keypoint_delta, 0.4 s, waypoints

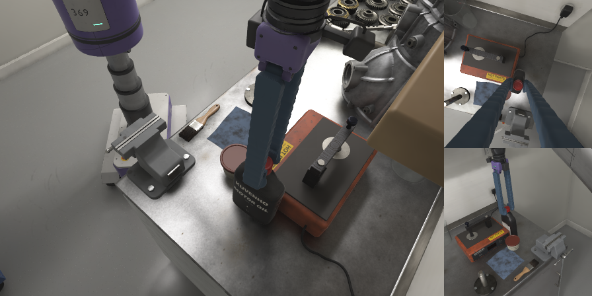R 81 479 289, 1 100 -1, -53 -1 -84, 38. Camera 698, 0 83 57, 100 0 0

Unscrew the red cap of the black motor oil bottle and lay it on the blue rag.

R501512500472500471522500530
